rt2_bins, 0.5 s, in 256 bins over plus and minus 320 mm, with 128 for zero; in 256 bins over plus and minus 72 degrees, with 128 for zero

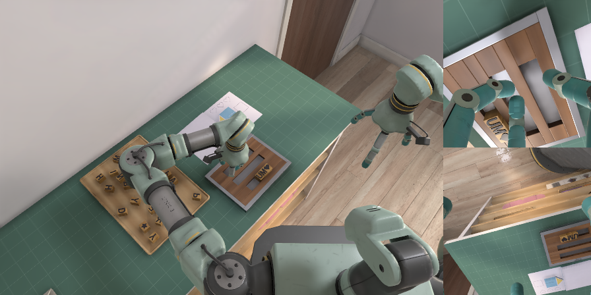R 423 -181 307, 0 0 -100, 0 100 0, 142, tips 0 -82 147, 71 41 147, -71 41 147. L 464 197 73, 2 2 -100, 60 80 3, 26, tips 0 40 146, 10 -6 147, -10 -6 146. Base. Camera -81 235 1046, 54 0 -84, 1 -100 1

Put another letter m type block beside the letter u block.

0 128 128 128 128 128 128 0 128 128 128 128 128 128 128 128 128 136 185 128 127 129 140 209 128 128 128 128 128 128 128 128 128 128 128 128
